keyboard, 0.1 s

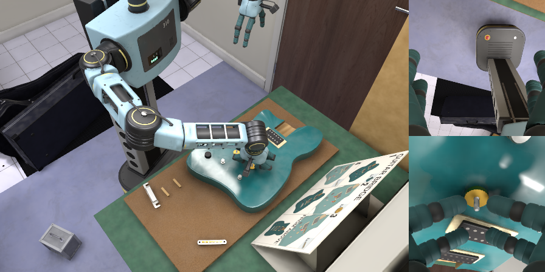R 141 952 613, 9 97 23, -93 0 37, 16, tips 19 -16 109, 19 16 109, -19 16 109, -19 -16 109. L 140 716 1004, 0 100 0, -53 0 -85, 112, tips 19 66 131, 19 -66 131, -19 -66 131, -19 66 131. Base. Camera 1016, -2 80 61, 100 3 0

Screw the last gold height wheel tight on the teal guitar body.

R> a4 s1 q12
